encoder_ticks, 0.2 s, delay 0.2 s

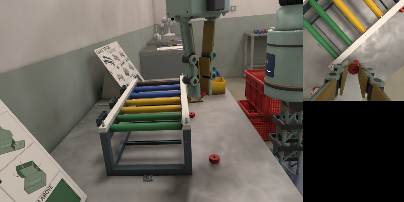R joints -55 50 82 0 48 -75, 555 738 208, 0 0 -100, -77 -64 0, 25. Torso joints 235. Base. Camera 599 1302 372, 13 -94 -32, -99 -10 -9
1427,2617,2980,2047,2598,1190,25,235,0,0,2048

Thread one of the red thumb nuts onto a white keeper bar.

1426,2631,2944,2047,2619,846,0,235,0,0,2048
